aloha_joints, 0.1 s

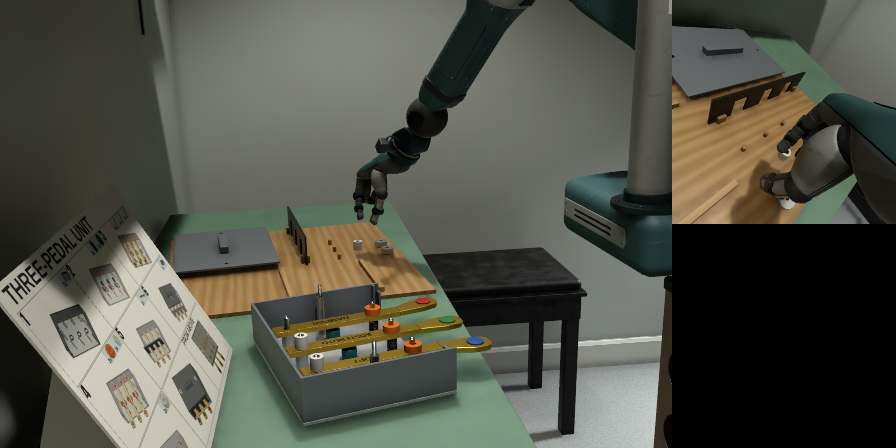R joints -42 43 101 -3 22, 508 433 880, -10 21 -97, 91 41 0, 17, tips 15 24 124, 15 69 126, 7 43 74. Torso joints 640. Base. Camera -911 671 1261, 96 -12 -27, -13 -99 -4
[-0.727, 0.751, 1.770, -0.060, 0.379, 0.18, 0.015, 0.024, 0.124, 0.015, 0.069, 0.126, 0.007, 0.043, 0.074, 0.640, 0.000, 0.000, 0.000]

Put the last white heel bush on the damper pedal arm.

[-0.654, 0.820, 1.646, -0.002, 0.348, 0.18, 0.015, 0.024, 0.124, 0.015, 0.070, 0.126, 0.007, 0.043, 0.073, 0.640, 0.000, 0.000, 0.000]
